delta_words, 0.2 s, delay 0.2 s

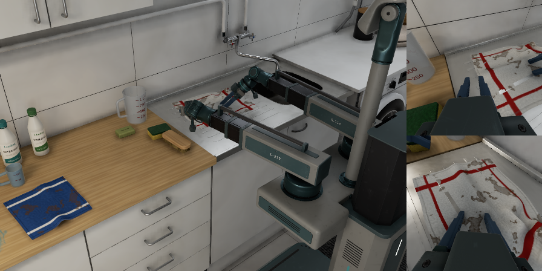R 101 1057 1857, -67 74 2, 2 0 100, 48. L -86 1000 1714, -26 50 83, 96 0 29, 20. Camera 1073, 0 55 83, 100 0 0

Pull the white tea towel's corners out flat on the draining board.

R right 7 down 1 away 1 tipaway 0 L right 8 away 2 cw 1 open 24
